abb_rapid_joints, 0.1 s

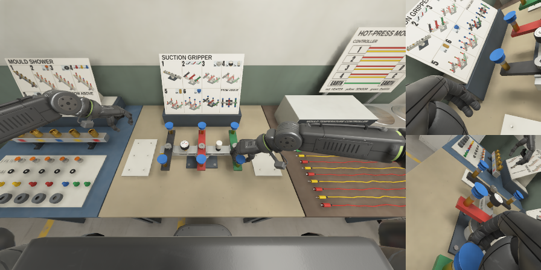R joints 95 66 -119 128 88 -33 -19, 382 -150 158, 0 1 -100, 26 97 1, 25, tips 12 19 104, 20 56 105, 5 57 105, -9 36 47, -18 35 43. L joints 103 76 -113 103 102 -43 -20, 507 330 222, 0 0 -100, -77 64 0, 40, tips 13 -13 105, 20 -66 106, 5 -66 106, -8 -33 56, -18 -33 50. Torso joints 803. Base. Head 0 52. Camera 129 0 646, 61 0 -79, 0 -100 0
T_ROB_R: MoveAbsJ [95.1,65.7,-118.9,127.6,88.5,-33.0,-19.1], vmax, fine, tool0;
T_ROB_R: g_MoveTo 24.5;
T_ROB_R: Set_thumb [12.4,19.2,104.1];
T_ROB_R: Set_index [20.1,56.0,105.2];
T_ROB_R: Set_middle [5.2,56.6,104.8];
T_ROB_R: Set_ring [-8.9,35.9,46.8];
T_ROB_R: Set_little [-18.4,35.3,42.7];
T_ROB_L: MoveAbsJ [103.3,76.4,-113.4,103.5,102.3,-43.3,-19.8], vmax, fine, tool0;
T_ROB_L: g_MoveTo 40.4;
T_ROB_L: Set_thumb [12.8,-12.9,104.5];
T_ROB_L: Set_index [20.0,-65.8,105.7];
T_ROB_L: Set_middle [5.3,-65.9,105.6];
T_ROB_L: Set_ring [-8.3,-33.5,55.6];
T_ROB_L: Set_little [-18.1,-33.1,49.8];
Set_torso [802.8];
Set_base [0.0,0.0,0.0];
Set_head [-0.1,52.1];

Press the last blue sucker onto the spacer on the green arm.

T_ROB_R: MoveAbsJ [95.2,65.5,-118.8,127.5,88.5,-33.2,-19.0], vmax, fine, tool0;
T_ROB_R: g_MoveTo 26.6;
T_ROB_R: Set_thumb [12.3,17.7,104.2];
T_ROB_R: Set_index [20.1,57.6,105.2];
T_ROB_R: Set_middle [5.2,58.2,104.8];
T_ROB_R: Set_ring [-9.0,36.1,46.4];
T_ROB_R: Set_little [-18.1,35.3,42.8];
T_ROB_L: Set_thumb [12.9,-12.2,104.5];
T_ROB_L: Set_index [20.0,-65.9,105.7];
T_ROB_L: Set_middle [5.2,-66.0,105.5];
T_ROB_L: Set_ring [-8.4,-33.5,55.0];
T_ROB_L: Set_little [-17.4,-33.2,49.1];
Set_base [-0.1,0.1,0.0];
Set_head [0.0,52.0];
